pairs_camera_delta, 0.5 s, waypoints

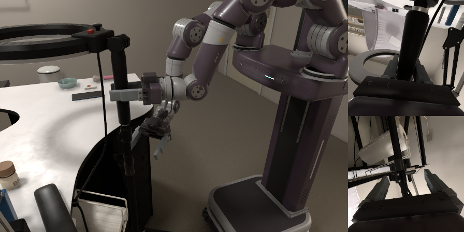R -103 115 814, -39 70 -59, 91 20 -36, 94. L -160 -65 664, -99 7 -14, 16 46 -87, 41. Camera 1241, 1 -88 -47

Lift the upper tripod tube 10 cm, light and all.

R: position x=+1 y=+0 z=+0 | L: position x=+0 y=-45 z=-24 rotation rx=-0.1 ry=-0.1 rz=+0.6 grip=-40
